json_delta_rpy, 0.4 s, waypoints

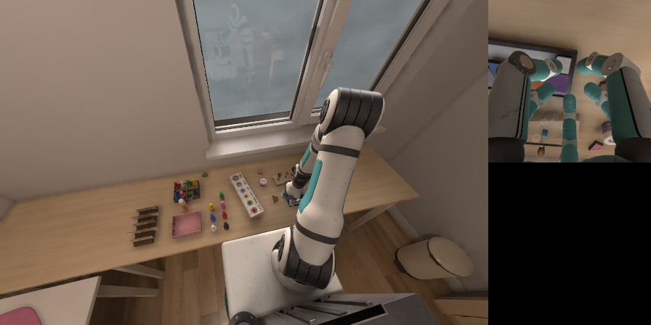R 376 -187 64, -1 -1 -100, 74 68 -2, 39, tips 0 -27 146, 26 -8 147, 16 22 147, -16 22 146, -27 -9 147. Base. Camera 16 169 908, 62 -14 -77, -21 -98 0

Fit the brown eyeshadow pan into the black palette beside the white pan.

{"arm": {"position": {"x": -3.1, "y": 19.4, "z": 0.4}, "rotation": {"roll": -0.1, "pitch": -0.3, "yaw": -33.7}, "thumb": {"thumb_x": 0.0, "thumb_y": 0.4, "thumb_z": 0.1}, "index": {"index_x": -0.5, "index_y": -0.2, "index_z": 0.0}, "middle": {"middle_x": -0.3, "middle_y": -0.7, "middle_z": -0.1}, "ring": {"ring_x": 0.0, "ring_y": -0.2, "ring_z": 0.0}, "little": {"little_x": 0.4, "little_y": 0.4, "little_z": 0.5}}}
